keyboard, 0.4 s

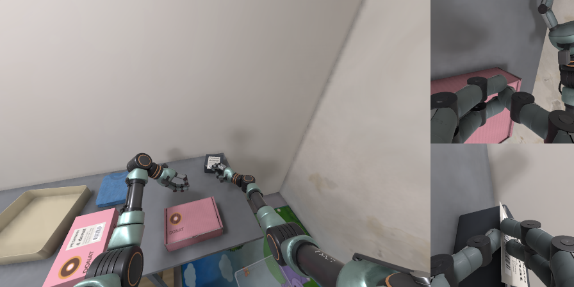R -3 639 618, -74 19 64, 2 -95 31, 0, tips 0 -7 146, 12 7 146, -12 10 147. L -137 568 437, 66 74 14, 70 -67 26, 0, tips 0 5 145, 12 -4 147, -12 -4 146. Base. Head -14 36. Camera 717, 0 59 81, 100 -1 0

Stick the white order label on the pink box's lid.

R> d1 thumb 0 1 0 index 0 -1 0 middle 0 -1 0
